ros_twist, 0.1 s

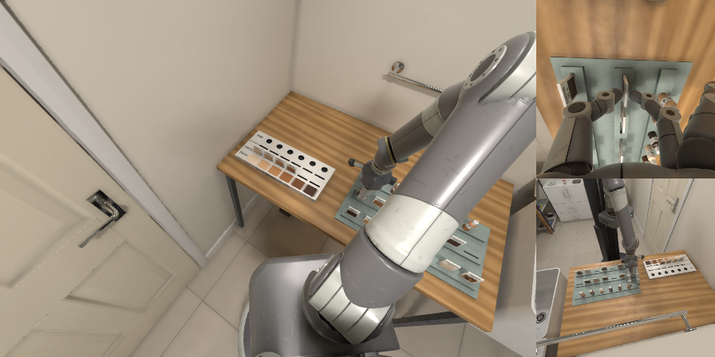R 456 -272 75, 9 -7 -99, 77 -63 11, 10, tips 0 -18 176, 30 124 157, 0 16 178, -30 125 157. Base. Camera 10 150 894, 55 -5 -84, -9 -100 0

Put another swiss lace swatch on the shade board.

twist: {linear: {x: 0.000, y: 0.000, z: 0.000}, angular: {x: 0.00, y: 0.00, z: 0.00}}
gripper: {position: 0.009}
thumb: {thumb_x: 0.000, thumb_y: 0.021, thumb_z: 0.000}
index: {index_x: 0.000, index_y: 0.000, index_z: 0.000}
middle: {middle_x: 0.000, middle_y: -0.025, middle_z: 0.000}
ring: {ring_x: 0.000, ring_y: 0.000, ring_z: 0.000}
cmd_vel: {linear: {x: 0.000, y: 0.000}, angular: {z: 0.00}}
